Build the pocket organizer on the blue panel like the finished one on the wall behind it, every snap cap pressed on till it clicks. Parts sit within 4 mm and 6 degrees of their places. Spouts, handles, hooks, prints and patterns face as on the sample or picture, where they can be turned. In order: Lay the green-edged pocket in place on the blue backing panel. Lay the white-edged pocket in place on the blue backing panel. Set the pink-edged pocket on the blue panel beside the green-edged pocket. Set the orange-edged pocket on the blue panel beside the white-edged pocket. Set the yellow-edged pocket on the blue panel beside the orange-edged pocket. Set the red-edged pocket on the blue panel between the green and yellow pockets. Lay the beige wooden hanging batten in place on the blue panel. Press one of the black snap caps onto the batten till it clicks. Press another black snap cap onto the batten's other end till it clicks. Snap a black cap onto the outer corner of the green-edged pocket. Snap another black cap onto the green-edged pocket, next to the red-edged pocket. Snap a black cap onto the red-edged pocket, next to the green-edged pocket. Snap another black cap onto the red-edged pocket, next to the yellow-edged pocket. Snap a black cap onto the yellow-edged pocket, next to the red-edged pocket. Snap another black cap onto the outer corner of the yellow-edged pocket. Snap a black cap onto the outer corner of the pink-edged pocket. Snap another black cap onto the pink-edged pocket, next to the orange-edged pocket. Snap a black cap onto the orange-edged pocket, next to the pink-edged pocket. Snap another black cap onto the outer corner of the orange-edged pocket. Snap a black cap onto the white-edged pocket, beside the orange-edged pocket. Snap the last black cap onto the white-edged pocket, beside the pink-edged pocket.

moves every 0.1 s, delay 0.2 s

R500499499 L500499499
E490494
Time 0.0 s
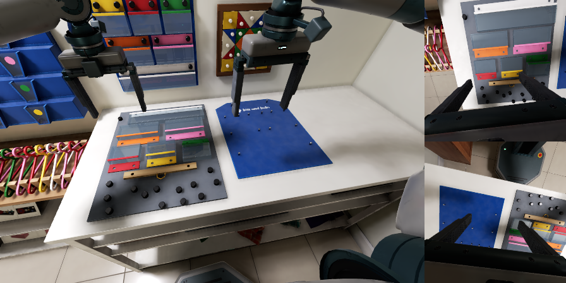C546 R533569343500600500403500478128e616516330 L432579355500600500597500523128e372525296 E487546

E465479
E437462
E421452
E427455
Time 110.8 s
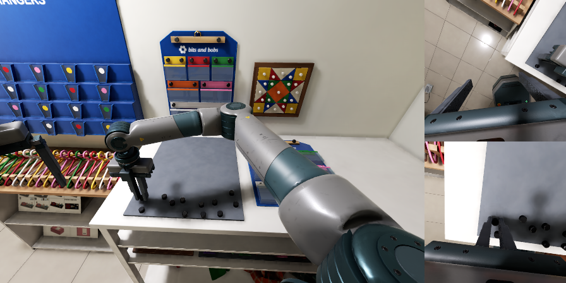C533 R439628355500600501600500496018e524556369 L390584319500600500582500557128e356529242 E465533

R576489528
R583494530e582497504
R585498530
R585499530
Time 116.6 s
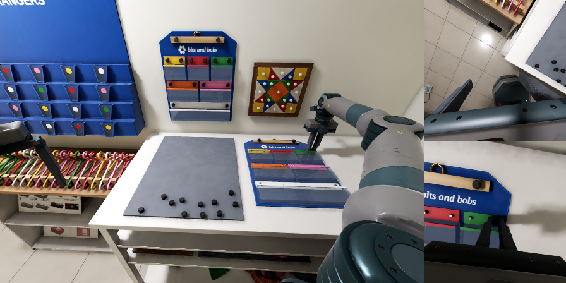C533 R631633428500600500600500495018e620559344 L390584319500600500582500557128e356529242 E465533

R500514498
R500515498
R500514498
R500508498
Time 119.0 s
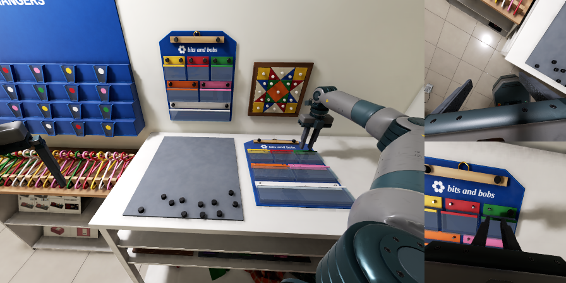C533 R613623420500600501600500495029e627557336 L390584319500600500582500557128e355529242 E465533

R416499459
R416500459
R416499459
R416500459e483498519
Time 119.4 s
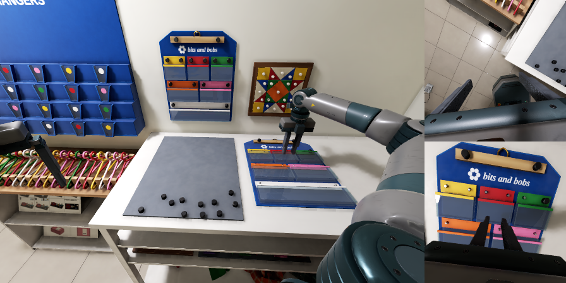C533 R586622408501600502600499495032e629557334 L390584319500600500582500557128e356529242 E465533

R416500459e477497524 Le501499502
R416500460e471497528
R416500460499499501500e466497531
R416499460
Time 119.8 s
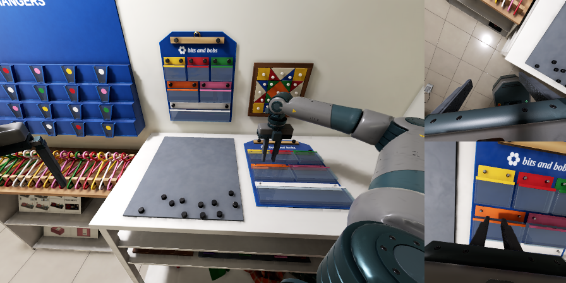C533 R558623396501600501600499495032e623557340 L390585319500600500582500557128e356529242 E465533

R416499459
R416499459
R417499460
R417499460499500501500e435497537
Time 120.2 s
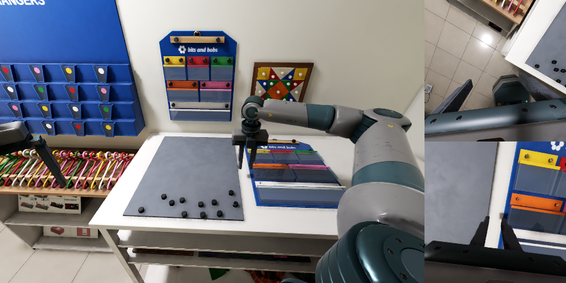C533 R530623383501600501600499495032e609556352 L390584319500600500582500557128e356529242 E465533

R417499460e428495535
R417499460e424496532
R417499460e418498528
R418499460e417499523
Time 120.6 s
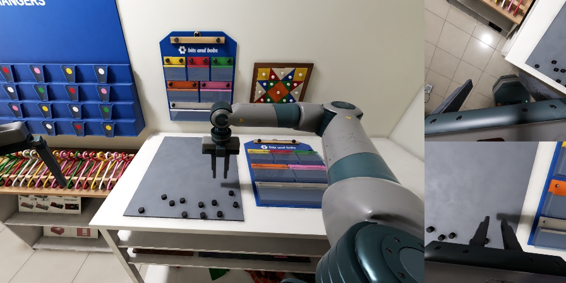C533 R503623371501600500600499495032e587555364 L390585319500600500582500557128e356529242 E465533

R418499460e412497517
R418499460
R418499461
R422499463
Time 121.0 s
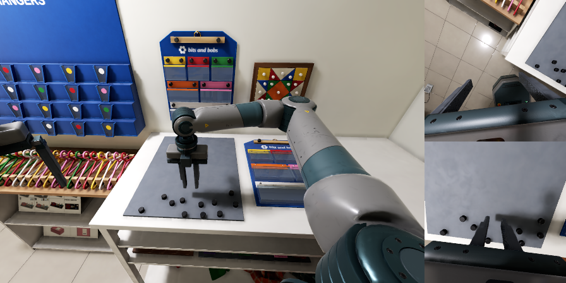C533 R475622358501600500600499495032e559552371 L390583319500600500582500557128e356529242 E465533

R428501465
R439505470
R451507475
R466509483
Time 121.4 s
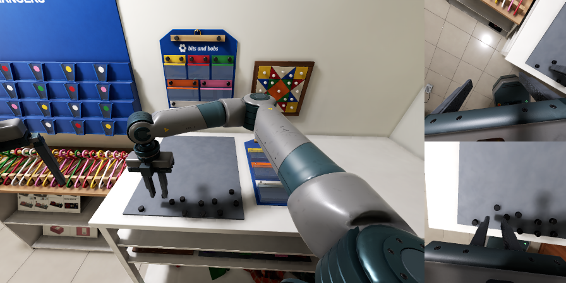C533 R451622347501600500600499495032e532552370 L390583319500600500582500557128e357528242 E465533

R480509490
R491507495
hold
hold
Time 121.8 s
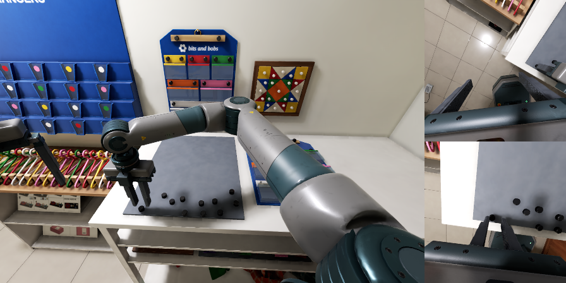C533 R442625343500600500600500495032e522554368 L390583319500600500582500557128e357528242 E465533

R500500499
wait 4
R502500500
R503500501
hold
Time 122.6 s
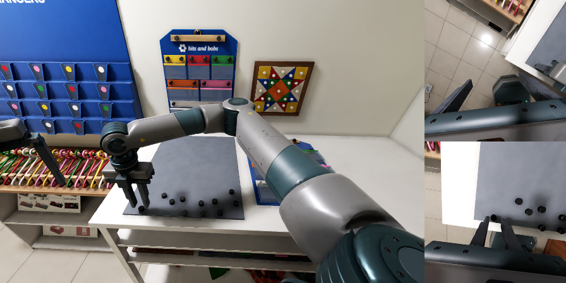C533 R441625342500600500600500495032e522555368 L390583319500600500582500557128e357528242 E465533

R502499500
hold
hold
R499502499
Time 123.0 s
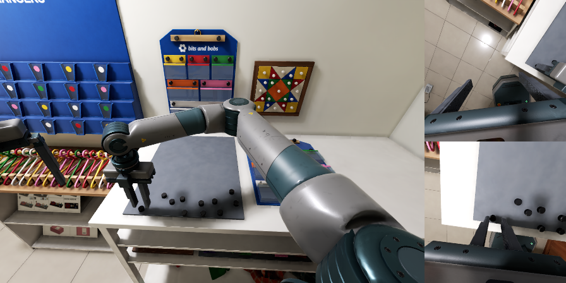C533 R442626343500600500600500495032e522555368 L390583319500600500582500557128e357528241 E465533

R497506499
R496511499
R496514499
R497513500
R499511500
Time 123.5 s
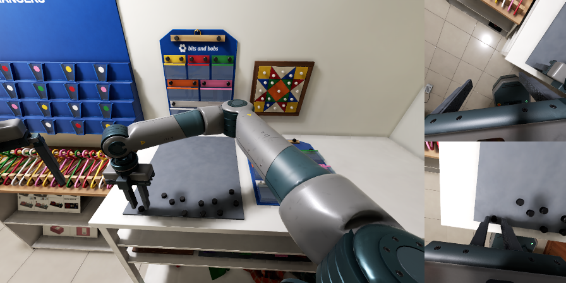C533 R440629343500600500600500496032e521557368 L390583319500600500582500557128e357528242 E465533

hold
hold
hold
R500499499500500500468
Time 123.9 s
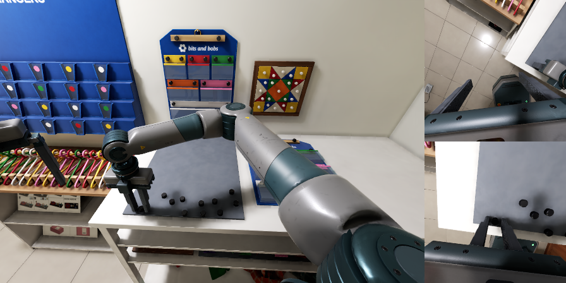C533 R440632343500600500600500495032e521559368 L390583319500600500582500557128e357528241 E465533

hold
hold
hold
hold
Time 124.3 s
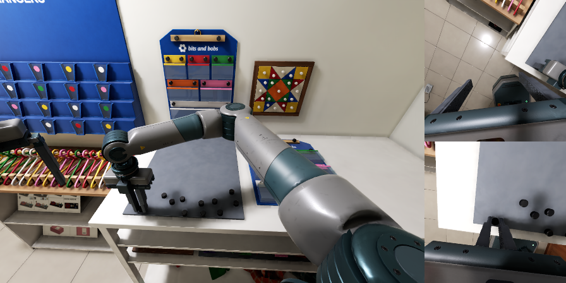C533 R440632343500600500600500495018e520559368 L390583319500600500582500557128e357528241 E465533

hold
R501492499
R503484500
R511475504
R523471511
R543474520
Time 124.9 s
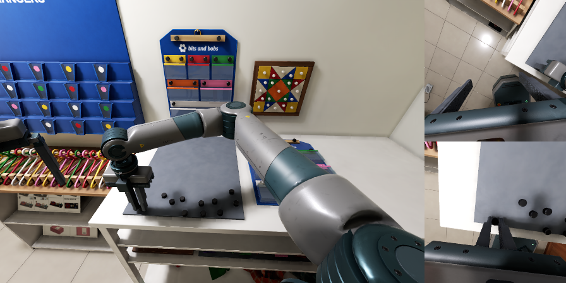C533 R441628343500600500600500496018e522556368 L390583319500600500582500557128e357528241 E465533

R560481529
R573489535
R580495538e584499504
R583498539e585500498
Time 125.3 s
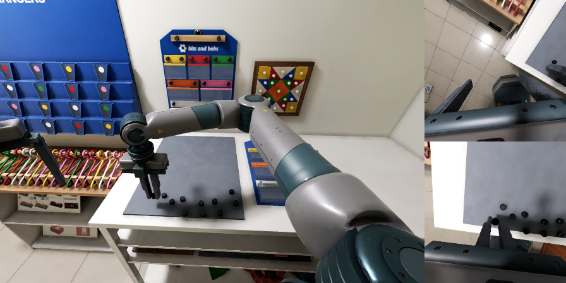C533 R457621351499600500600501496018e540553371 L390583319500600500582500557128e357528241 E465533

R583499539e586500492
R582499539e582503487
R582498539e579504482
R582499539e578504477
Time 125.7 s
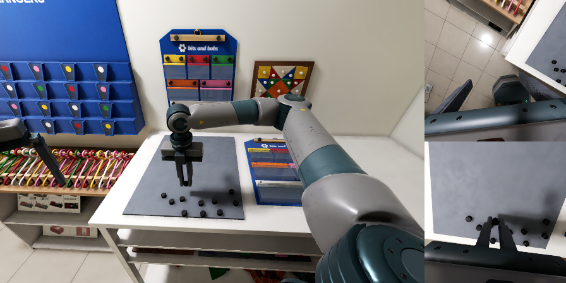C533 R485620365499600500600501496018e570553369 L390582319500600500582500557128e356528241 E465533

R583500538e573504473
R582499538e568503470
R582498539e560502469
R582498539
